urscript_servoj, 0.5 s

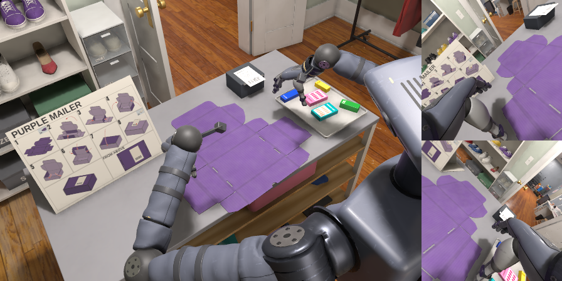R joints 57 43 -48 95 53 -75 22, 623 -217 151, 0 0 -100, 95 30 0, 96, tips 15 -12 123, 21 106 124, 4 106 125, -13 107 122, -28 104 102. L joints 52 47 -47 111 43 -85 45, 567 220 152, 0 0 -100, -100 4 0, 96, tips 15 12 123, 21 -106 124, 4 -106 125, -13 -107 122, -28 -104 102. Torso joints 737. Base. Camera -120 448 988, 62 -29 -73, -50 -86 -8
servoj([1.0000, 0.7453, -0.8371, 1.6648, 0.9295, -1.3063, 0.3855]) # right
rq_move(0) # right
set_thumb([0.015, -0.012, 0.123]) # right
set_index([0.021, 0.106, 0.124]) # right
set_middle([0.004, 0.106, 0.125]) # right
set_ring([-0.013, 0.107, 0.122]) # right
set_little([-0.028, 0.104, 0.102]) # right
servoj([0.9143, 0.8179, -0.8197, 1.9446, 0.7570, -1.4863, 0.7873]) # left
rq_move(0) # left
set_thumb([0.015, 0.012, 0.123]) # left
set_index([0.021, -0.106, 0.124]) # left
set_middle([0.004, -0.106, 0.125]) # left
set_ring([-0.013, -0.107, 0.122]) # left
set_little([-0.028, -0.104, 0.102]) # left
set_torso([0.737])
set_base([0.000, 0.000, 0.0000])

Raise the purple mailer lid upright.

servoj([0.9976, 0.7280, -0.8432, 1.6288, 0.9207, -1.2870, 0.3696]) # right
rq_move(36) # right
set_thumb([0.015, 0.000, 0.124]) # right
set_index([0.021, 0.094, 0.125]) # right
set_middle([0.004, 0.094, 0.125]) # right
set_ring([-0.013, 0.095, 0.122]) # right
set_little([-0.028, 0.095, 0.107]) # right
servoj([0.9077, 0.8068, -0.8244, 1.9129, 0.7472, -1.4626, 0.7736]) # left
rq_move(35) # left
set_thumb([0.015, 0.001, 0.124]) # left
set_index([0.021, -0.094, 0.125]) # left
set_middle([0.004, -0.094, 0.125]) # left
set_ring([-0.013, -0.095, 0.122]) # left
set_little([-0.028, -0.095, 0.107]) # left
set_base([0.000, 0.000, 0.0002])
